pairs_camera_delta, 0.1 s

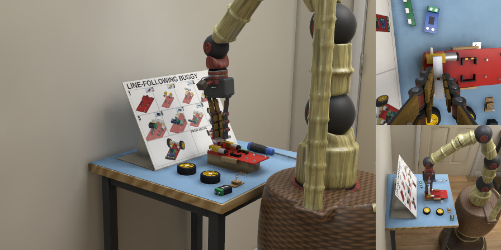R 110 26 1705, 7 98 18, 75 6 -66, 15. Camera 534, 1 -97 -24

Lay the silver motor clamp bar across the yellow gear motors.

position x=+0 y=+2 z=+1 rotation rx=+0.0 ry=-0.2 rz=+0.0 grip=-15
